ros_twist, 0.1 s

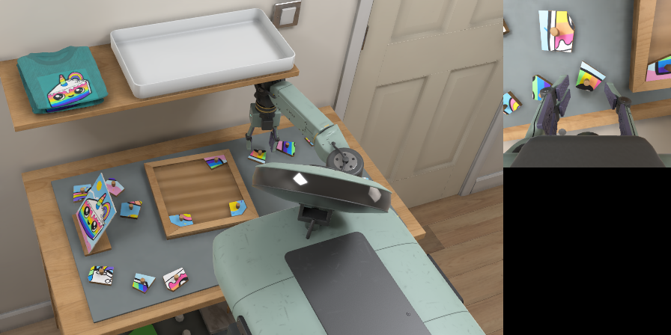R 799 -231 61, 0 0 -100, 24 97 0, 60. Base. Camera -504 512 1463, 62 -34 -71, -40 -91 9

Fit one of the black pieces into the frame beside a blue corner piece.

twist: {linear: {x: -0.001, y: 0.000, z: -0.036}, angular: {x: 0.02, y: -0.03, z: -0.04}}
gripper: {position: 0.060}
cmd_vel: {linear: {x: 0.000, y: 0.000}, angular: {z: 0.00}}
